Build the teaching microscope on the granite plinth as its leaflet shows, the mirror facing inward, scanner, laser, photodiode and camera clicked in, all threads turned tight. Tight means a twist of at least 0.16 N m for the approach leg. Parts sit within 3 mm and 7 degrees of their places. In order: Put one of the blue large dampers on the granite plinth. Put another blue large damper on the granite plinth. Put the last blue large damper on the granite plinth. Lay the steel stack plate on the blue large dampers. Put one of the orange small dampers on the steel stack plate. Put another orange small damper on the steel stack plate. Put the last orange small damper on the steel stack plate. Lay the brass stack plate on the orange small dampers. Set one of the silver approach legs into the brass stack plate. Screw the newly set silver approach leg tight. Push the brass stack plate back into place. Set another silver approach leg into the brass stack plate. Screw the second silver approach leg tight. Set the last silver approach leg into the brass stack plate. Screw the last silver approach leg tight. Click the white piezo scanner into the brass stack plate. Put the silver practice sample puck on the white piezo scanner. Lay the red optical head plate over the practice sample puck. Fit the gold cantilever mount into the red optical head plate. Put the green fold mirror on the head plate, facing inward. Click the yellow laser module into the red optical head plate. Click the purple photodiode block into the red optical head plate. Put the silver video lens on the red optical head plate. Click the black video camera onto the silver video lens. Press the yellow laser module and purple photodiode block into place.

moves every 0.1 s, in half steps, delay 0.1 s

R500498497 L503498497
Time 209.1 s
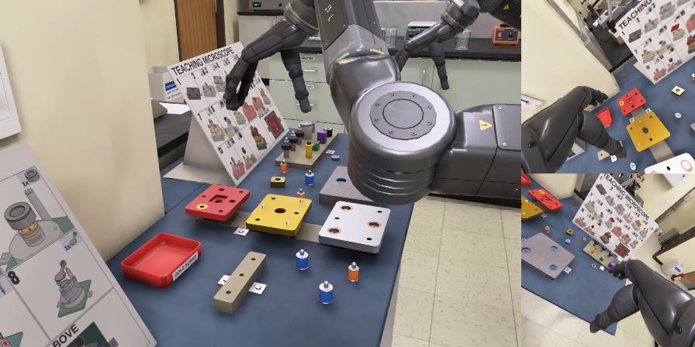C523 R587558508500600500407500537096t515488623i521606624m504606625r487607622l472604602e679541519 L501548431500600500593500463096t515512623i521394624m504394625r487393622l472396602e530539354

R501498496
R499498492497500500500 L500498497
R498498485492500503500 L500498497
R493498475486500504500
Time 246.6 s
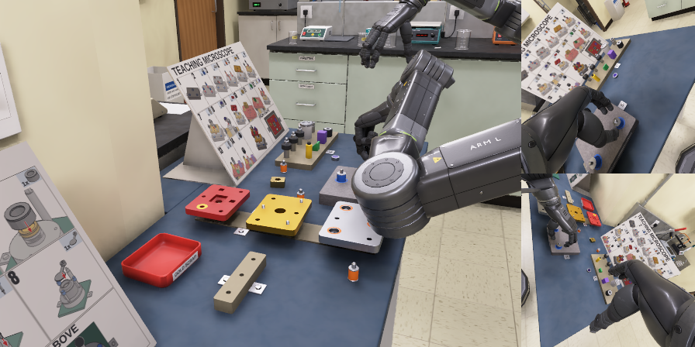C523 R579551541500600500407500462096t515488623i521606624m504606625r487607622l472604602e670532566 L560591480500600500561500421036t514479625i524428625m506428626r490458563l478460557e543572394

hold
Lr500501501l501500501
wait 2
Lt501503500i500495501m500498500r500501501
Lt500513501i499484502m500490501r500503512l501502506
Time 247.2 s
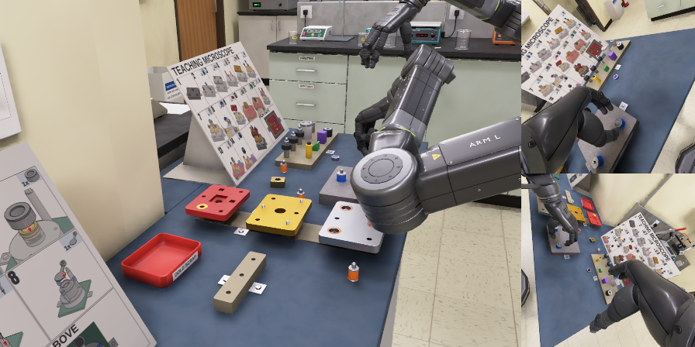C523 R579551541500600500407500462096t515488623i521606624m504606625r487607622l472604602e670532566 L560590481500600500561500420036t514479625i524428625m506427626r490459565l479460559e542571395

Lt500525500i498475501m499478501r498489541l501501525
Lt500529499i497475499m498474501r496456554l497478546
Lt501522497i498483497m498476498r496435542l491444541
Li499491497r499450519l491440521
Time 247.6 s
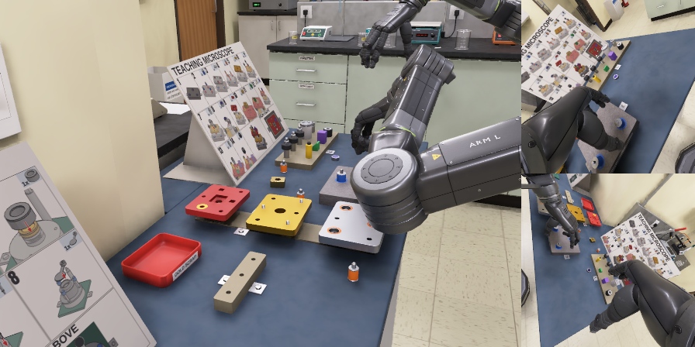C523 R579551541500600500407500462096t515488623i521606624m504606625r487607622l472604602e670532566 L560590481500600500561500420088t515505625i522400626m505404627r488438615l478454596e542571395

Lr501474501l496455497
Lm500498500r501488498l501486495
Lt500498501i500498500m500502501r500494498l501495497
R496502486501506498500t500506501i500494501m500494500r500494500l500496502 L495498488498494499500t500488502i500503500m500508501r500503499l500509504
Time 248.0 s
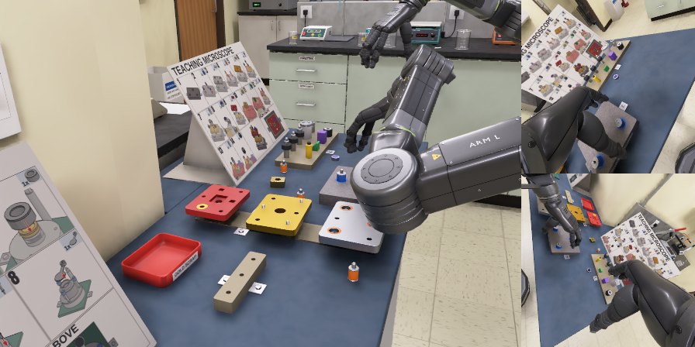C523 R579551541500600500407500462096t515488623i521606624m504606625r487607622l472604602e670532566 L560590481500600500561500420096t515512623i521398626m504394625r488396622l473401605e542571395

R491506468501518496500t500511501i500489501m500488500r500488500l500491504 L487496473495480496500t500483502i500509500m500512500r500511500l500511504e497492492
R482512445502532491500t500511501i500488501m500488500r500488500 L476494455494464492500i500512500m500511500r500512500l500512503e492484485
R474518424501548487500t500512500i500488500m500488500r500488500 L468492440492452488500t500490500i500511500m500511500r500512500l500511501e483464477
R468526409500556484500t500512500i500489500m500488500r500488500l501495503 L463492433490444484500t500491500i500511500m500512500r500512500l500512500e476444466
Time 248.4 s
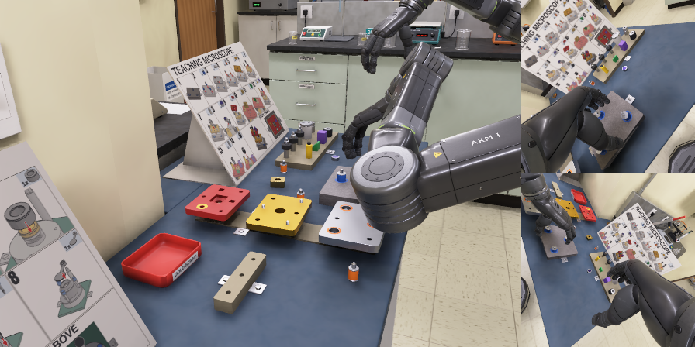C523 R576554533505600501402505479081t515499624i521594626m504595625r488595622l472596606e667531566 L556589474505600497574495433073t516496625i521408626m504406626r487407622l473414609e542570392

R466528402499562483500t500512500i500489500m500488500r500488500l501490503 L461492429490440484500t500490500i500511500m500512500r500512500l500510500e476432458
R466528402497566482500t500513500i500489500m500488500r500488500l501485503 L460492428492438482500t500491500i500511500m500512500r500512500l500505500e480430450
R466528402495566482500t500512500i500488500m500488500r500488500l500484501 L460492428496438480500t500492500i500511500m500512500r500511500l500502500e485434441
R466526402492566485500t500506500i500497500m500497500r500495500l500492500 L461490426499438480500t500492500i500505500m500505500r500505500l500501500e490434435
